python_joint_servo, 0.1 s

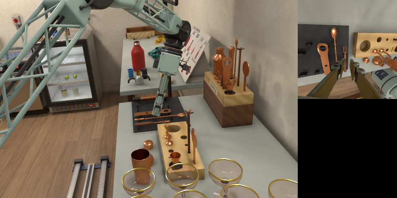R joints -7 49 71 5 83 55, 836 123 87, -41 4 -91, -71 -64 29, 22. Torso joints 32. Camera 123 -583 613, 62 66 -43, 69 -71 -8
arm.servo_j([-0.116, 0.864, 1.246, 0.086, 1.446, 0.967])
arm.gripper.move(0.022)
torso.move(0.032)

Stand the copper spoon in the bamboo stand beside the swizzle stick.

arm.servo_j([-0.084, 0.910, 1.186, 0.242, 1.486, 0.792])
